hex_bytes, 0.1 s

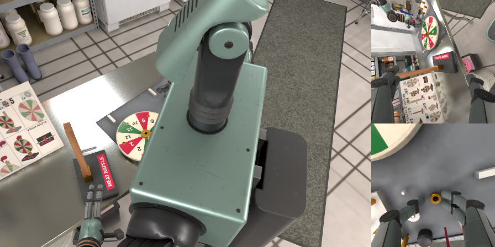R 24 1102 904, 0 100 0, -55 0 83, 31, tips 0 -25 145, 12 24 147, -12 24 147. L -187 879 303, -7 57 82, 5 82 -57, 126, tips 0 75 145, 12 -74 147, -12 -74 147. Base. Camera 1127, 6 81 58, 100 -8 0

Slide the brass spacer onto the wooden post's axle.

808808800800800800BFB800800800800800800800800800800800800800800800000800800800800800800800800800800800800
